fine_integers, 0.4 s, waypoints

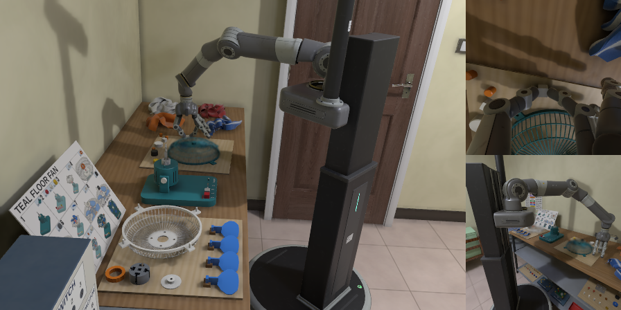R 724 138 33, -3 -4 -100, -62 -78 5, 14, tips 0 -21 175, 30 112 167, 0 17 177, -30 106 172. Base. Camera -748 1331 805, 63 -65 -42, -70 -71 6
72387,13821,3300,29267,-10143,-270,1411,0,-2065,17523,3034,11163,16736,0,1676,17685,-3034,10550,17183,0,0,0

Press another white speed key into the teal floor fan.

72300,13844,4730,29266,-10143,-269,0,0,-751,17049,3034,9852,17450,0,-316,16835,-3034,10767,17056,6,1,-3
